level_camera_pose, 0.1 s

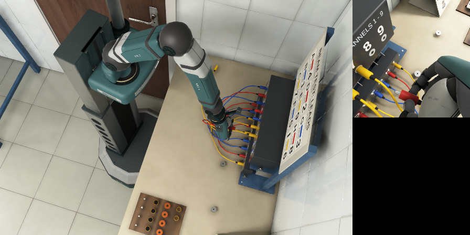R 230 1354 506, 51 75 43, -16 57 -81, 1, tips 17 35 105, 19 57 108, 7 45 63. Base. Camera 2420, 0 93 38, 100 1 0
R557838376551575543484557419001t500500500i500500500m500500500 B500500500

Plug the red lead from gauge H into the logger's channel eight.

R564840367553575540477558422000t502515492i503484490m500499500
